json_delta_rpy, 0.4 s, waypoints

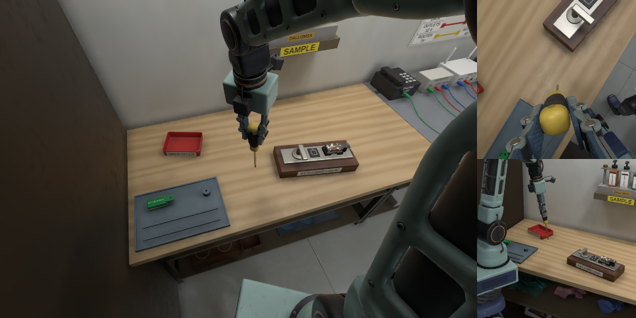R 421 202 308, 17 -5 -98, -26 -97 1, 31. Base. Head 12 51. Camera -6 150 736, 61 13 -78, 21 -98 0

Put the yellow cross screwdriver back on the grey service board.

{"arm": {"position": {"x": -67.7, "y": 77.6, "z": -30.0}, "rotation": {"roll": -2.1, "pitch": -7.5, "yaw": -25.1}, "grip": 0.00}, "base": {"forward": -0.1, "left": -0.1, "turn_left": 0.0}, "head": {"pan": -0.1, "tilt": -0.1}}
